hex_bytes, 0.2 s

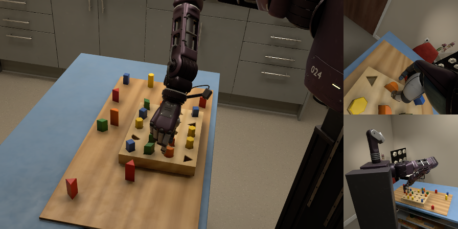R 37 594 702, -1 100 0, -36 0 -93, 19, tips 13 18 104, 12 61 106, 6 36 60, -8 33 53, -18 34 47. Base. Camera 675, 5 58 82, 100 -8 0

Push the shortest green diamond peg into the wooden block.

6BD7AD770800800800C488008008008008008008008008008007FF81A80B7F4825800800800
